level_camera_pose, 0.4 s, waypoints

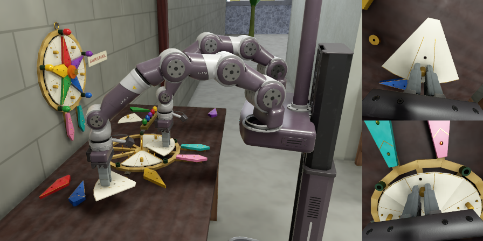R -77 589 1189, 0 100 0, -19 0 -98, 13. L -256 540 826, 0 100 1, -1 1 -100, 13. Base. Camera 642, -1 37 93, 100 2 0
R481647547500600500481500402013 L436635456500600501499501400013 B500500500

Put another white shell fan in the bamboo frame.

R481653547500600500481500402009 L436635456500600501499501400009
